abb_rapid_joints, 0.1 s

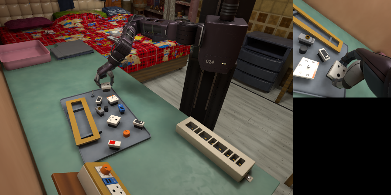R joints 94 118 -107 128 44 -70 78, 271 -504 77, 1 0 -100, 53 -85 0, 40, tips 13 12 104, 20 64 106, 5 65 105, -8 34 48, -18 34 44. Torso joints 586. Base. Camera 976 -115 568, -79 -20 -58, -27 96 4
MoveAbsJ [94.3,118.0,-106.6,127.8,43.7,-70.0,78.3], vmax, fine, tool0;
g_MoveTo 40.0;
Set_thumb [13.1,11.9,104.3];
Set_index [19.7,64.5,105.5];
Set_middle [5.4,64.6,105.0];
Set_ring [-8.1,34.1,48.4];
Set_little [-18.0,33.9,43.8];
Set_torso [586.3];
Set_base [0.0,0.0,0.0];

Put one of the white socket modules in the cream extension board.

MoveAbsJ [94.1,117.2,-105.0,128.0,45.3,-69.3,75.5], vmax, fine, tool0;
g_MoveTo 25.1;
Set_thumb [13.9,28.1,101.6];
Set_index [18.9,55.0,104.2];
Set_middle [5.1,56.6,103.1];
Set_ring [-8.1,34.3,48.3];
Set_little [-17.8,34.0,43.6];
Set_base [-0.2,-0.1,0.0];
